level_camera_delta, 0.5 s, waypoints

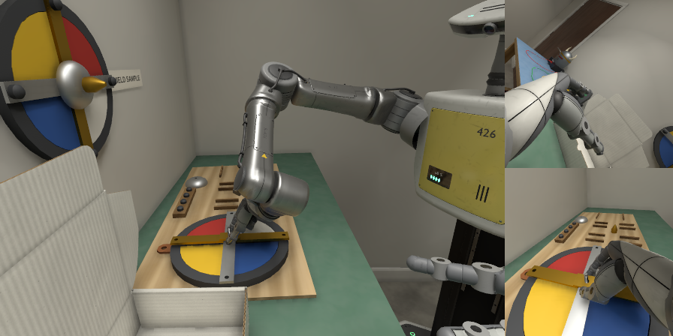R -72 403 624, -58 82 1, 2 0 100, 14, tips 15 29 134, 16 71 136, 7 49 68, -11 47 60. L 158 203 203, -94 -2 33, 33 9 94, 104, tips 9 10 133, 25 -112 135, 6 -113 135, -11 -113 131. Base. Camera 452, -1 34 94, 100 4 0

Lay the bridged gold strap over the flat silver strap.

R500502500501500500503t500498500i500502500m500500500r500500500 L499500500500500500500 B500500500
